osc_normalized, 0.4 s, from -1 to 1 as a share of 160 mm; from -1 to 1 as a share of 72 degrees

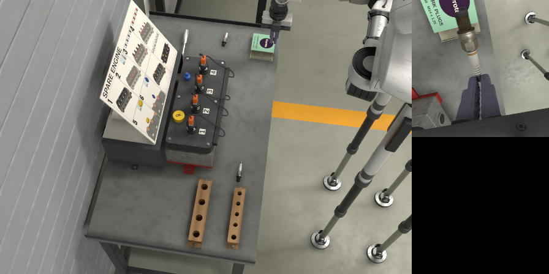R 584 -239 170, -2 14 -99, -99 -13 0, 4. Base. Camera 463 1059 1681, 14 -46 -87, -96 -29 0

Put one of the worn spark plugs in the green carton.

[0.001, 0.004, -0.161, 0.000, 0.000, 0.000, 0.99, 0.000, 0.000, 0.000]
